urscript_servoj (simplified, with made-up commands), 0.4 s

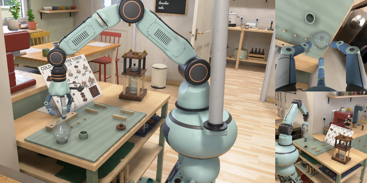R joints -9 39 85 -2 51 -50, 557 86 157, -1 -1 -100, 50 87 -2, 59, tips 0 -38 146, 33 19 147, -32 19 147. Torso joints 309. Base. Camera 217 1182 657, 1 -94 -33, -100 -3 4
servoj([-0.1556, 0.6825, 1.4900, -0.0309, 0.8915, -0.8762])
rq_move(148)
set_thumb([0.000, -0.038, 0.146])
set_index([0.033, 0.019, 0.147])
set_middle([-0.032, 0.019, 0.147])
set_torso([0.309])
set_base([0.000, 0.000, 0.0000])

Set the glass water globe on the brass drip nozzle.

servoj([-0.1551, 0.6949, 1.4956, -0.0240, 0.8671, -0.8813])
rq_move(149)
set_index([0.032, 0.019, 0.147])
set_middle([-0.033, 0.018, 0.147])
